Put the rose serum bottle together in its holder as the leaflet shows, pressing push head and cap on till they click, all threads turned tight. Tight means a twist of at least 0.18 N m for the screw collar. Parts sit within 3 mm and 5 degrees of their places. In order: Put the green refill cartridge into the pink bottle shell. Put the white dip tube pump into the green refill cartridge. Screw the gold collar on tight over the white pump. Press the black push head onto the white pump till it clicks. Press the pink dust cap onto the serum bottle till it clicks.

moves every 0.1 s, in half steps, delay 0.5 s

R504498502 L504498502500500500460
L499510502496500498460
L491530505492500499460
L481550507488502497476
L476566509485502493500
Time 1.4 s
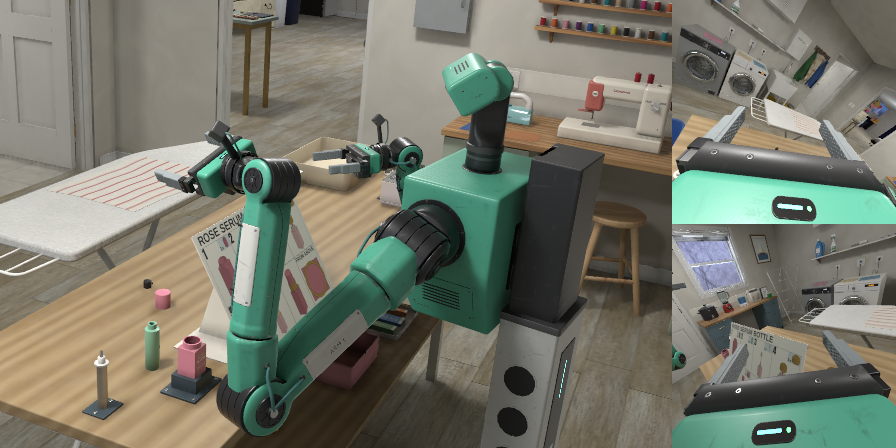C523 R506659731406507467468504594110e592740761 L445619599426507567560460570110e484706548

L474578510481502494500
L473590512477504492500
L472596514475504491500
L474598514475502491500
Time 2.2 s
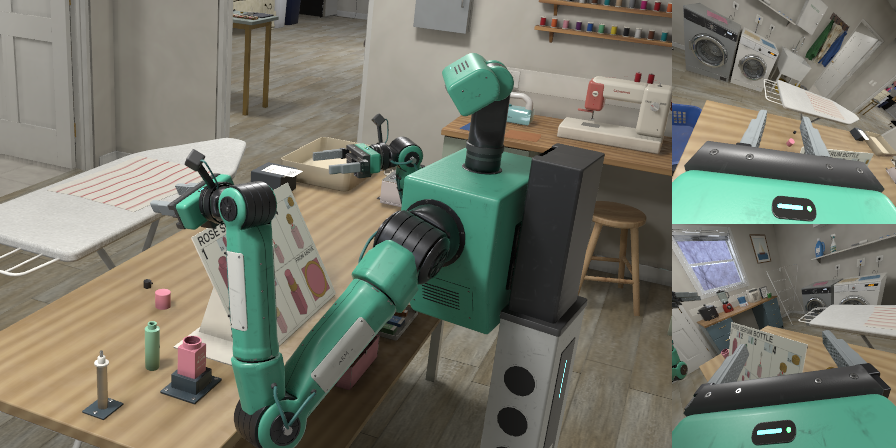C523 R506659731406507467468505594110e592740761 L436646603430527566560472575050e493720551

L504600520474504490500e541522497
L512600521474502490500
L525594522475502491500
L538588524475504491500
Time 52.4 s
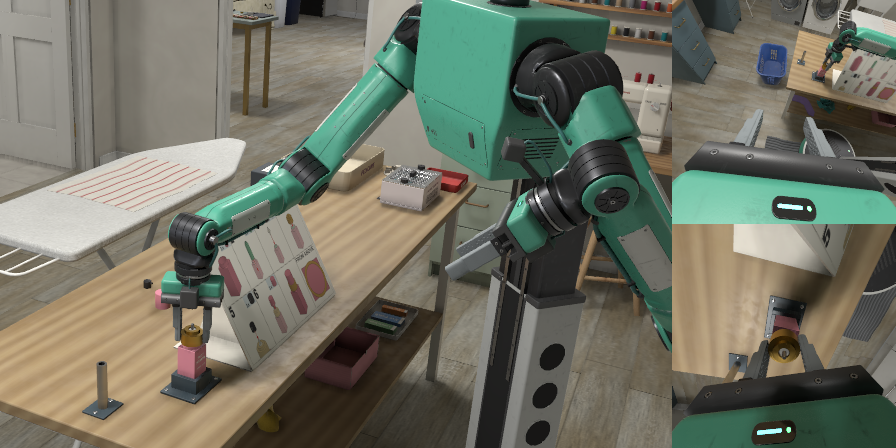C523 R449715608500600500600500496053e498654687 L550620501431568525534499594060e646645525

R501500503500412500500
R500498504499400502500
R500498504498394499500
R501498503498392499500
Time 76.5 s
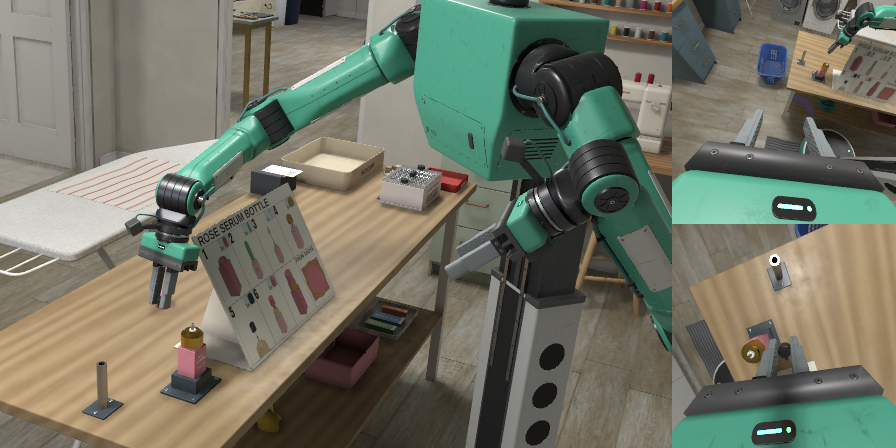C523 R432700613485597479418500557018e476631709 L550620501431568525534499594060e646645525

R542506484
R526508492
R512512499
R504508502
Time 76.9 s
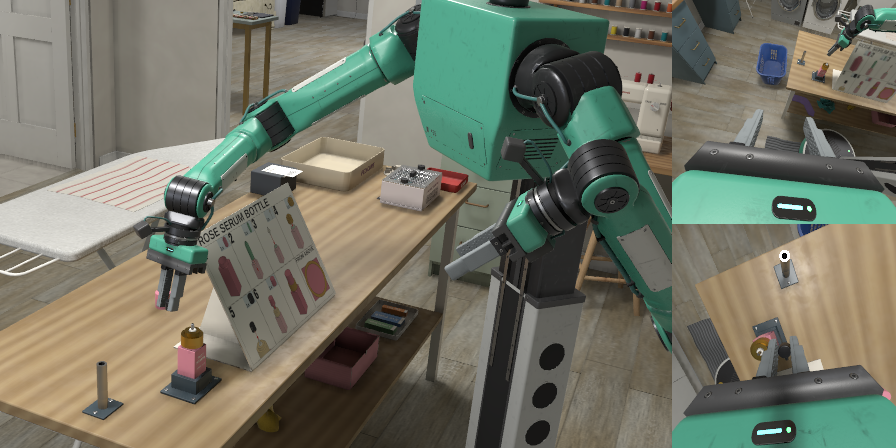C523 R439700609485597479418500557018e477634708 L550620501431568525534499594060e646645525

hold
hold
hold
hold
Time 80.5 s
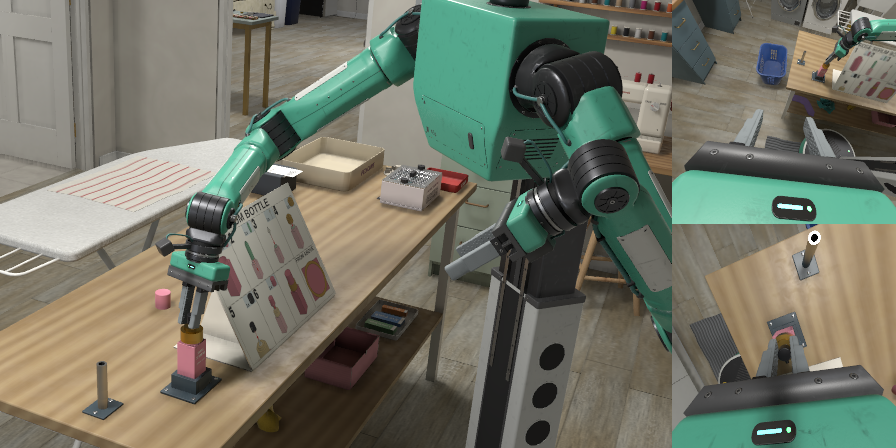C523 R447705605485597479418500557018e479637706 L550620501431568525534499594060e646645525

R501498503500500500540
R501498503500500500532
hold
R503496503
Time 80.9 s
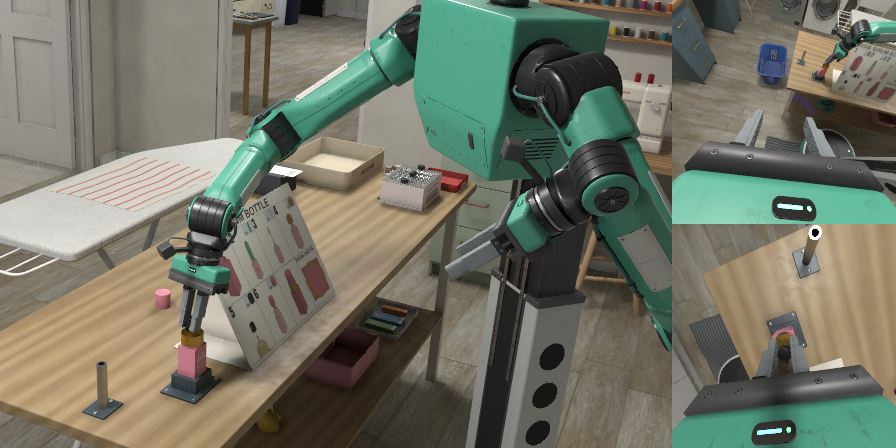C523 R447708605485597479418500557018e480638706 L550620501431568525534499594060e646645525

R505484504
R504470506
R503464508
R503468508
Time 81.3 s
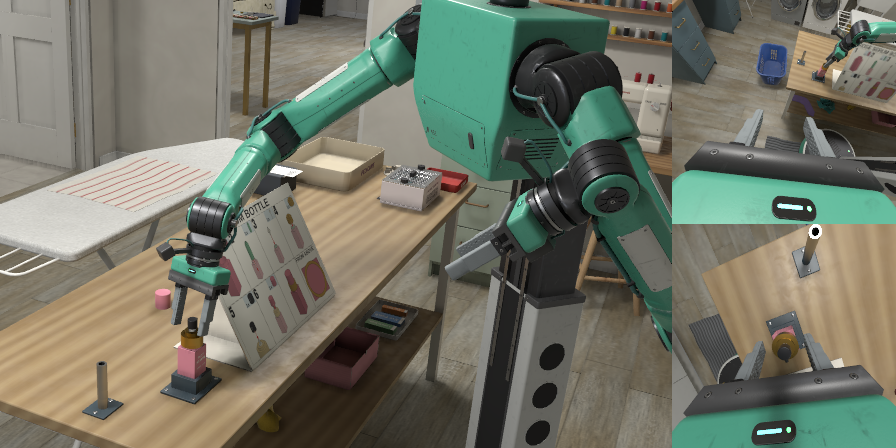C523 R447708606485597479418500557060e480637706 L550620501431568525534499594060e646645525

R502482505
hold
hold
R501498503
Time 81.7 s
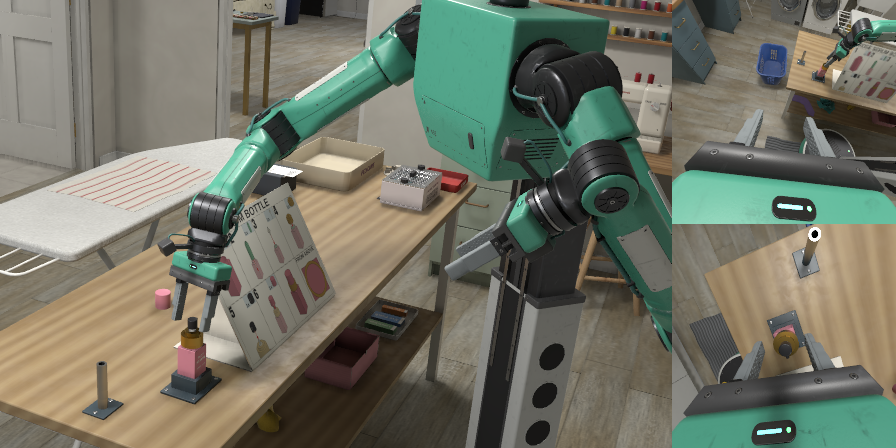C523 R448703606485597479418500557060e479636707 L550620501431568525534499594060e646645525

hold
hold
hold
R488486512
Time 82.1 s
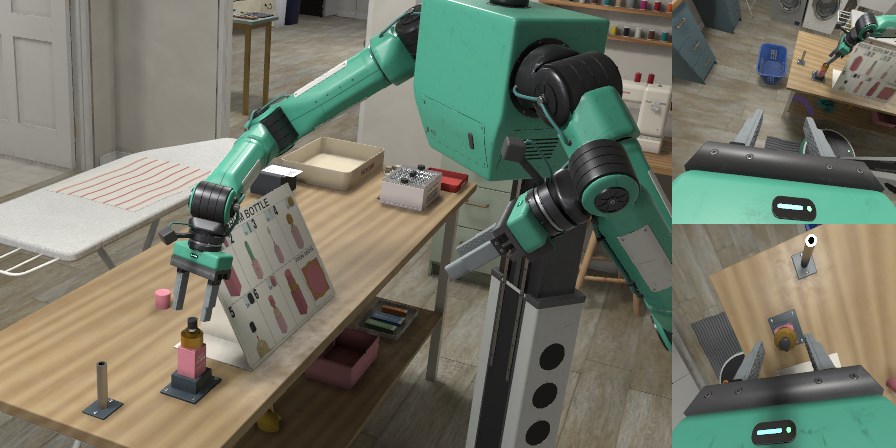C523 R448700606485597479418500557060e478635708 L550620501431568525534499594060e646645525

R473472525
R459458538
R447450550500502500500
R438446560
R435448567500502500500
R437456577500504500500
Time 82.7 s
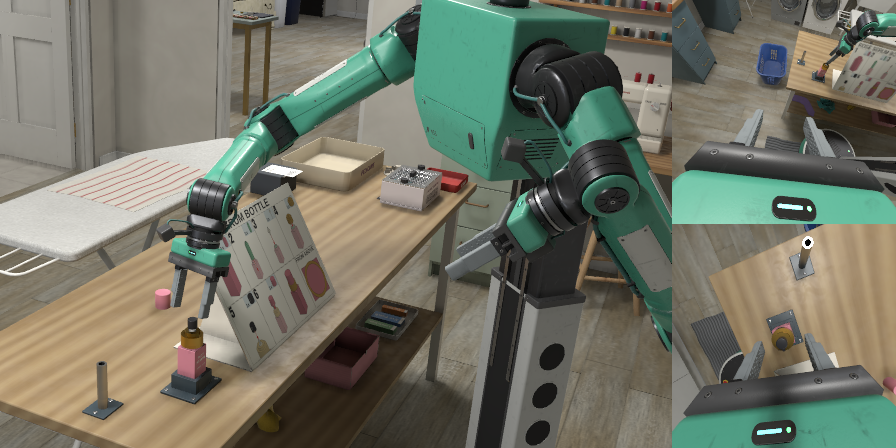C523 R445697609485597479418500557060e477633710 L550620501431568525534499594060e646645525

R441466583
R446478590500504500500
R451492594
R462512599500504500500
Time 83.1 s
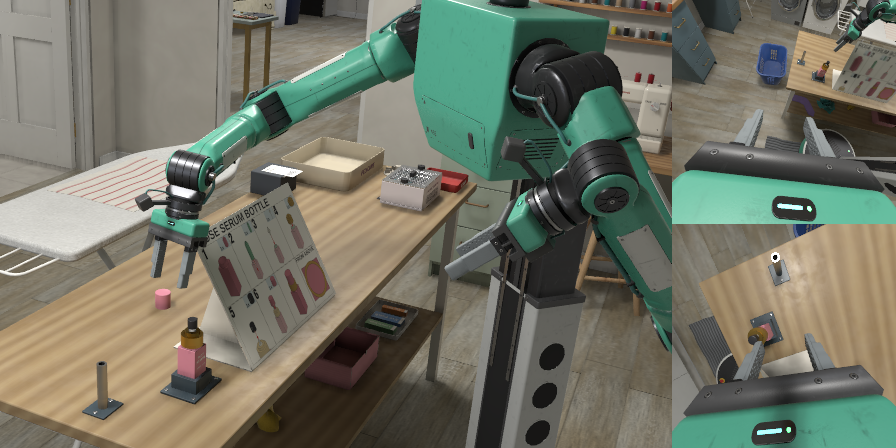C523 R432686621485597479419500558060e474626719 L550620501431568525534499594060e646645525

R472526601
R482542597499504502500
R493554593
R502560589500504500500
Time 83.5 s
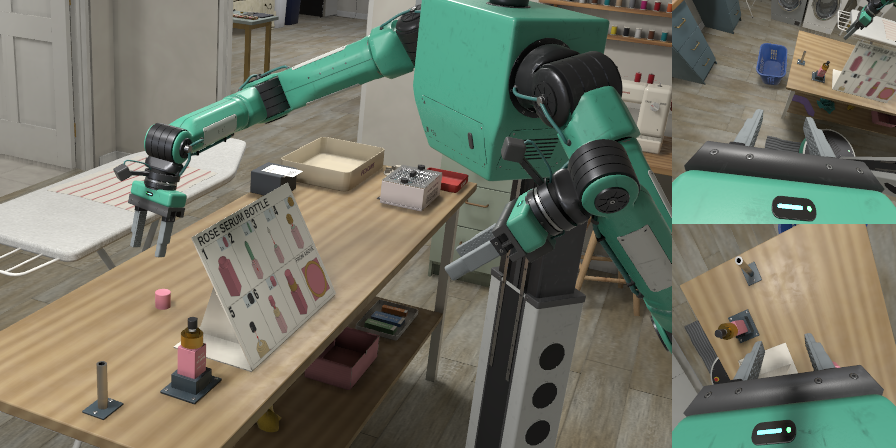C523 R419682640484597480420500560060e475621732 L550620501431568525534499594060e646645525

R506566584
R511572577500502500500
R515574575500502500500
R517576574
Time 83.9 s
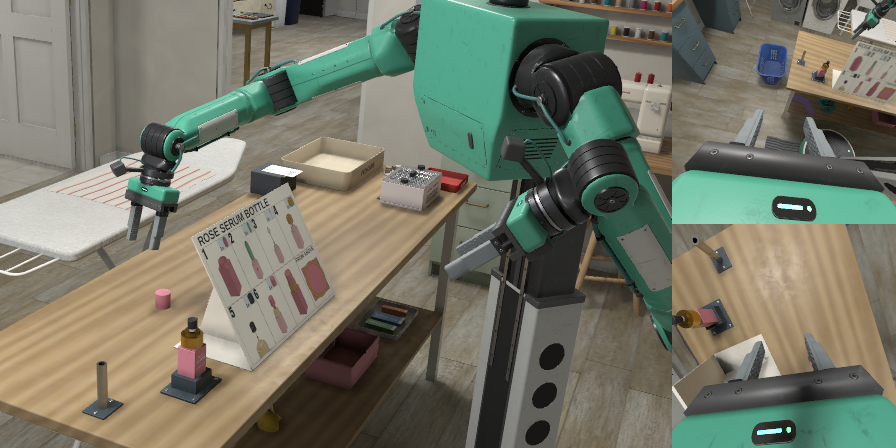C523 R415691662483596480422500562060e480620745 L550620501431568525534499594060e646645525

R518576567500502500500
R514570552
R509562535501502503500
R504552515
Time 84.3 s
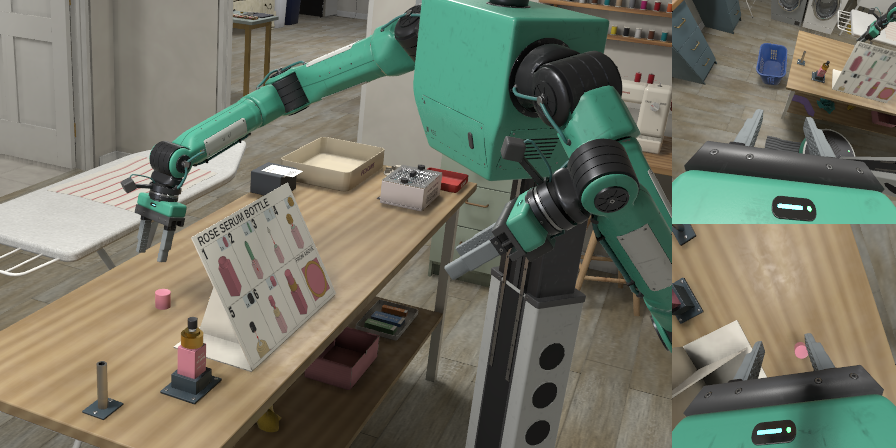C523 R417706679483597480423500564060e487622753 L550620501431568525534499594060e646645525

R501540503500502500500
R501522498
R502504501500500500500
hold
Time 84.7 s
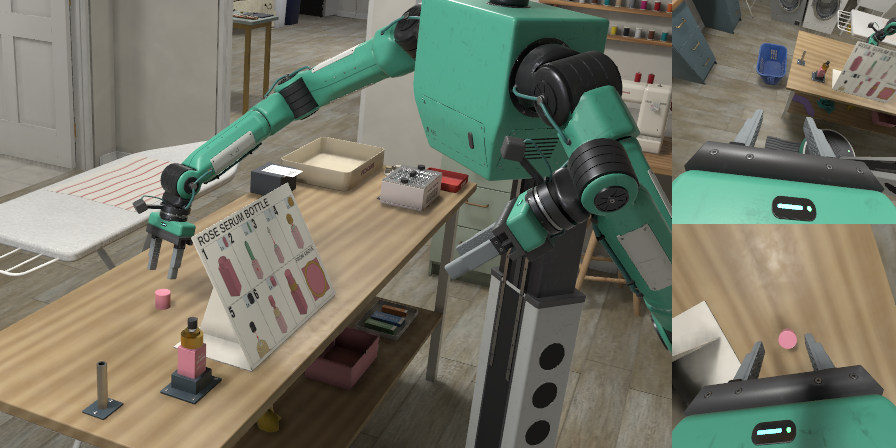C523 R419722691483597481424499565060e492626755 L550619502431568525534500594060e646645525

hold
hold
hold
hold
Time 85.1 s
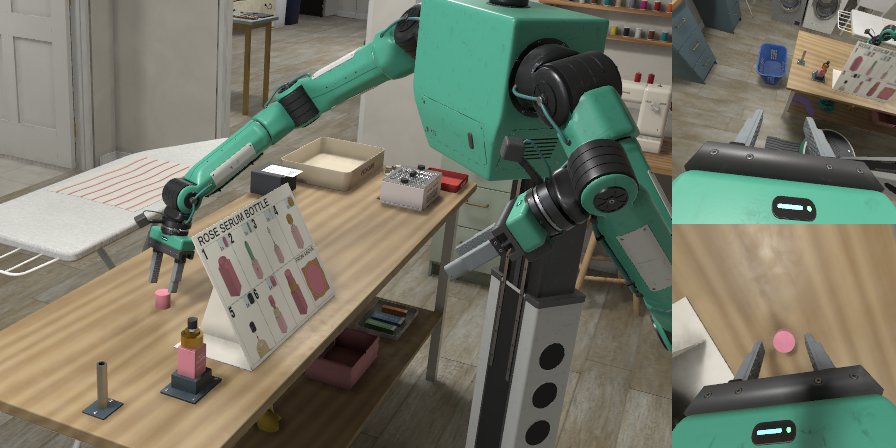C523 R419728691483597481424500565060e492629753 L550620501431568525534499594060e646645525

hold
R501498498
hold
R503498499
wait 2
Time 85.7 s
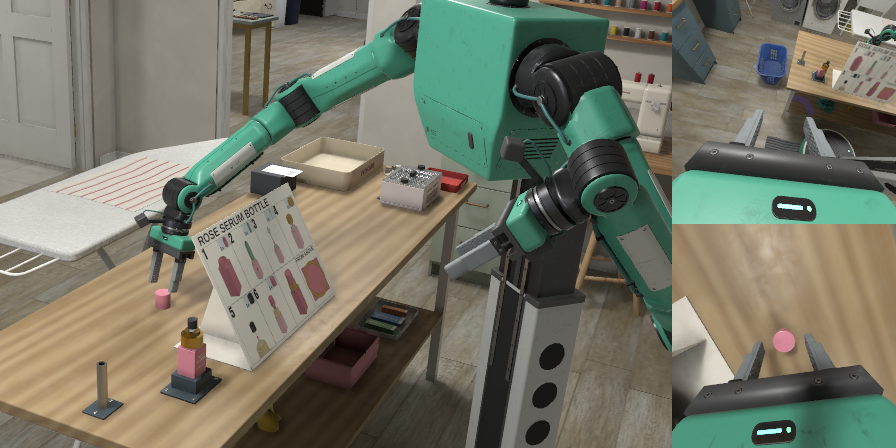C523 R419728691483597481424500565060e492629753 L550620501431568525534499594060e646645525

hold
R499514497
R497530497
R496536494
R496534494
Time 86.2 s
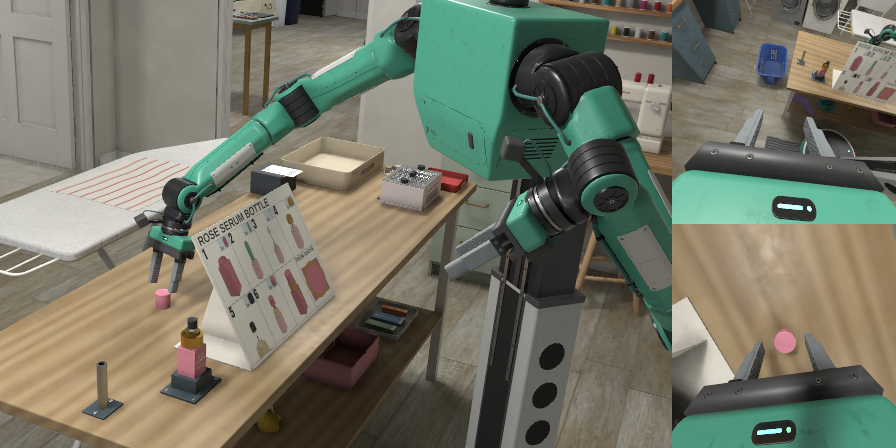C523 R419728691483597481424500565060e492629753 L550620501431568525534499594060e646645525

R499524497
R500512500
R499504502
R502500501
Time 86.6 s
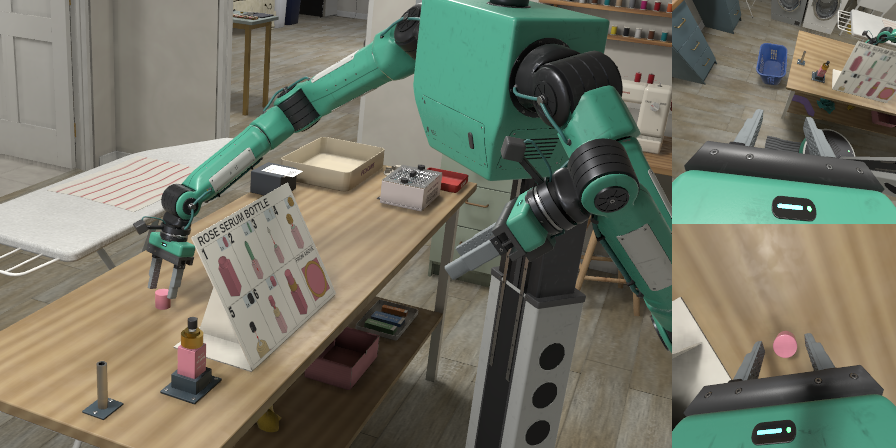C523 R419734690483597481424500565060e491632749 L550620501431568525534499594060e646645525

hold
R502498501500500500464
hold
hold
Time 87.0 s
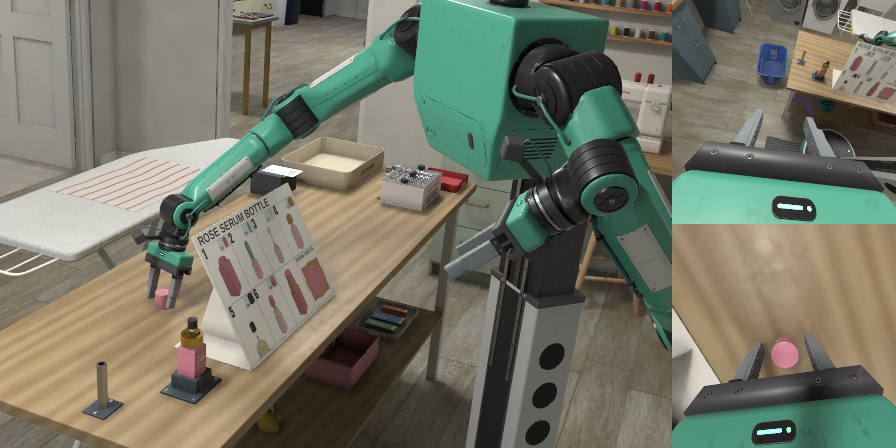C523 R418738689483597481424500565060e491634746 L550620501431568525534500594060e646645525

hold
hold
hold
R500480500
R500462496
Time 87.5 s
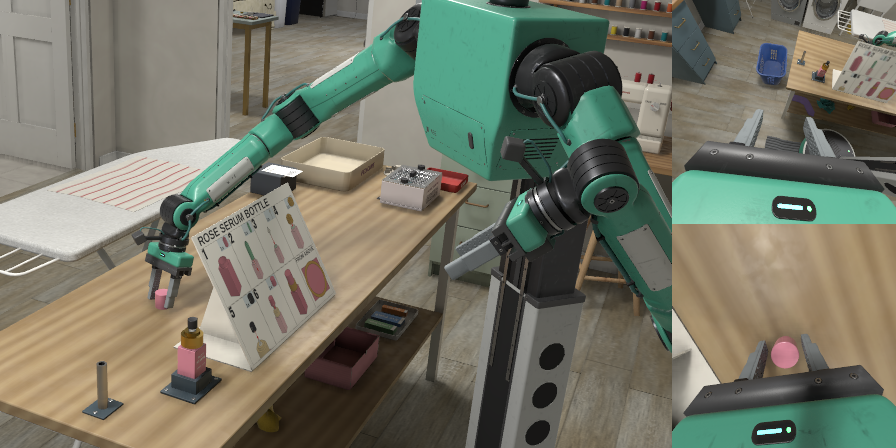C523 R418738689483597481424500565035e491634746 L550620501431568525534499594060e646645525

R495448476e484476506
R491442452500498500500
R482444433
R479454416500496500500
R479460410
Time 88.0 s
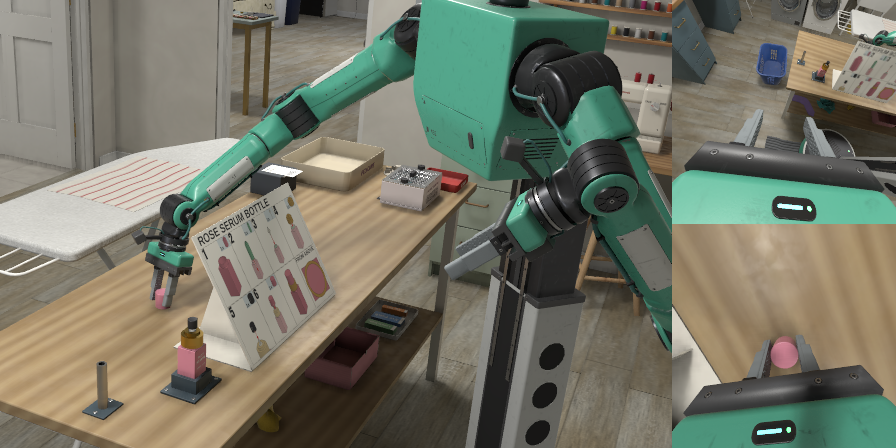C523 R418735689483597481424499565035e491632748 L550620501431568525534499594060e646645525

R479460411500498500500
R480458412500498500500
R483458411500496500500
R485458412
